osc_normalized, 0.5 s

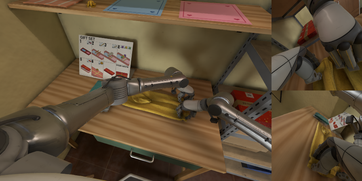R 560 -150 20, 0 2 -100, 21 98 2, 22, tips 15 29 134, 25 66 136, 6 68 135, -11 67 131. L 676 -150 19, 0 -2 -100, -17 98 -2, 20, tips 15 -31 134, 25 -67 136, 6 -67 135, -11 -67 131. Base. Head 16 49. Camera 130 19 672, 63 18 -75, 28 -96 0

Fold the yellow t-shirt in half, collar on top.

[0.010, 0.044, -0.004, 0.000, 0.000, 0.000, 0.95, 0.005, 0.045, 0.003, 0.002, -0.060, 0.000, 0.000, -0.041, 0.000, 0.000, -0.047, 0.001, -0.005, 0.035, 0.006, 0.000, 0.000, 0.000, 0.91, 0.006, -0.039, 0.000, 0.001, 0.045, -0.002, 0.000, 0.046, 0.000, 0.000, 0.054, 0.001, 0.000, 0.000, 0.000, 0.000, 0.000]
